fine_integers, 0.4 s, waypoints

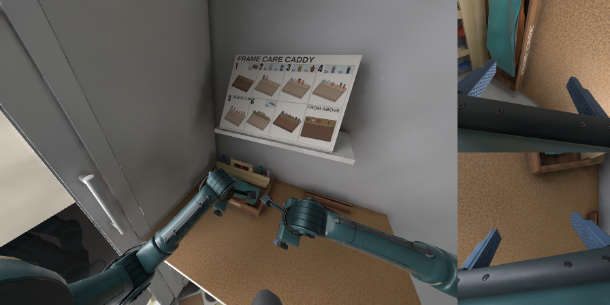R 442 -94 159, 49 4 -87, 85 -23 47, 109. L 500 108 164, 49 5 -87, -85 24 -47, 110. Base. Head 12 33. Camera 116 18 628, 82 17 -54, 21 -98 0
44170,-9391,15914,21786,17450,6148,10950,49950,10817,16355,-16693,20945,-3828,10999,0,0,0,2085,5758

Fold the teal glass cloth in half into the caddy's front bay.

40590,-12228,16513,21545,17336,6258,10950,46404,7915,17041,-16598,20769,-4151,10999,-28,3,2,2090,5758
